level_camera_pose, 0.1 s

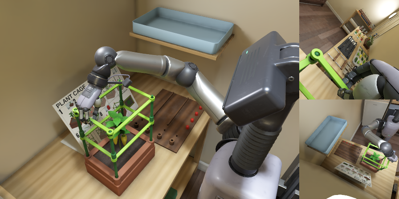R -177 521 508, -4 100 -4, -56 -5 -82, 6, tips 13 29 103, 19 49 105, 5 48 105, -8 29 53. Base. Camera 1657, 1 65 76, 100 -1 0
R456630377496600496444495418006t500500500i500500500m500500500r500500500 B500500500

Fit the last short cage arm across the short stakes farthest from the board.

R456632377496600496444495418000t503523490i499489495m499489494
